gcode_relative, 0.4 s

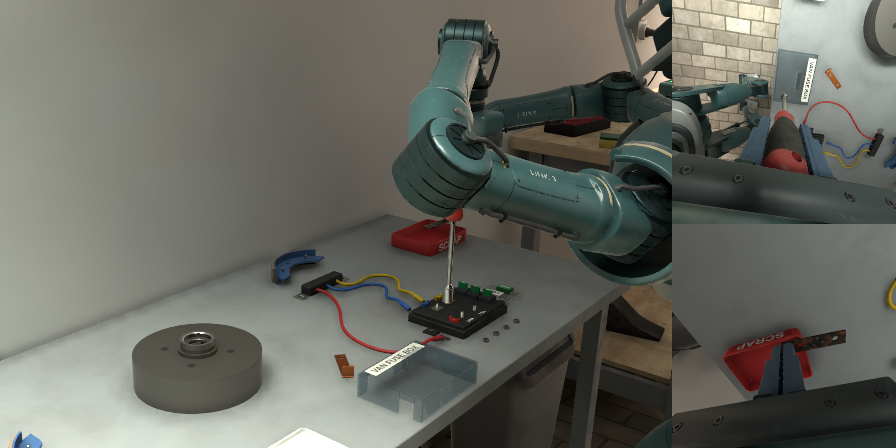R 582 -265 101, 17 -2 -99, 11 99 0, 2. L 291 244 311, 0 0 -100, 99 -12 0, 34. Base. Camera -286 1294 652, 57 -76 -31, -80 -60 2

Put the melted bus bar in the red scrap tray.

T1 G91 G1 X58.4 Y-66.4 Z-4.5 A-0.5 B0.1 C-1.2 S0.0
T2 G91 G1 X0.0 Y0.0 Z0.0 A0.0 B0.0 C0.0 S0.0
